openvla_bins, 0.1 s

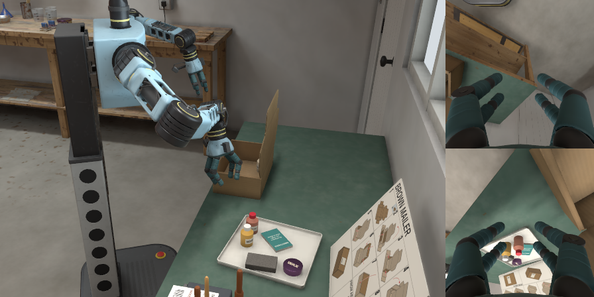R 9 95 1427, 19 96 22, 82 -27 50, 45, tips 18 -30 131, 19 31 131, -19 30 131, -19 -30 131. L -97 -261 1896, 26 84 48, -25 -43 87, 52, tips 19 34 131, 19 -34 131, -19 -34 131, -19 34 131. Base. Camera 1619, 1 -89 -46

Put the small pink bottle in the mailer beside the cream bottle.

140 139 115 129 138 135 103 128 128 128 128 128 128 128 128 128 128 128 128 128 128 128 128 128 128 120 128 128 128 128 128 128 128 128 128 128 128 128 128 128 128
